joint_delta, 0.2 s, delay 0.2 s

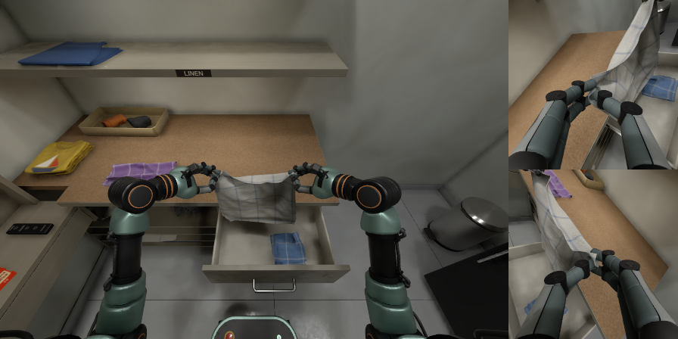R joints 2 9 131 41 -80 35, 514 -124 1011, 64 57 -51, 77 -48 43, 0, tips 0 -2 145, 12 4 148, -12 1 146. L joints 2 7 132 40 -80 35, 514 122 1012, 65 -57 -51, -76 -48 -43, 0, tips 0 3 145, 12 -3 147, -12 -1 147. Torso joints 705. Base. Head 0 48. Camera 131 0 1465, 67 0 -74, 0 -100 0

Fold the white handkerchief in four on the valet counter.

R500500500500500501500t500524484i500476487m500482490 L500500500499500501500t500475484i500521488m500521488 B500500500
